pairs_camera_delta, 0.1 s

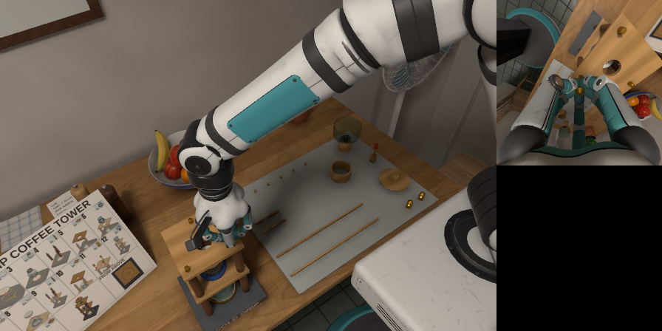R -40 142 709, 11 67 73, -22 -70 68, 9, tips 0 -11 146, 11 -4 146, 8 11 146, -8 11 146, -11 -3 146. Base. Camera 949, -10 -67 -73

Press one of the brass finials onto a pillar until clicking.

position x=-47 y=+21 z=-12 rotation rx=-0.2 ry=-0.2 rz=+0.1 grip=+1 thumb thumb_x=+0 thumb_y=+19 thumb_z=-13 index index_x=-27 index_y=+9 index_z=-21 middle middle_x=-17 middle_y=-23 middle_z=-21 ring ring_x=+17 ring_y=-23 ring_z=-21 little little_x=+26 little_y=+8 little_z=-20 | base forward=+0 left=+0 turn_left=+0.0
